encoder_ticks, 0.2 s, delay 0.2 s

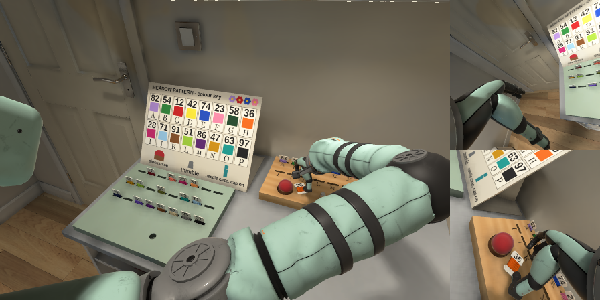R joints 85 109 -101 96 108 -26 14, 491 -548 59, 0 1 -100, 100 -7 0, 33, tips 13 8 92, 13 71 93, 5 37 62. L joints 149 70 -95 121 -114 103 -123, 447 123 344, 0 1 -100, -98 -19 0, 81, tips 13 10 103, 18 -89 104, 3 -90 105. Torso joints 163. Base. Camera -72 -242 639, 80 -12 -59, -18 -98 -5
3012,3285,896,3144,3277,1753,2208,33,13,8,92,13,71,93,5,37,62,3740,2845,971,3426,745,3217,654,81,13,10,103,18,-89,104,3,-90,105,163,0,0,2048

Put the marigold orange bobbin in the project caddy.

2983,3262,884,3132,3275,1800,2183,33,13,8,92,13,72,93,5,37,62,3740,2845,971,3426,745,3217,654,81,13,10,103,18,-89,104,3,-90,105,163,0,0,2048
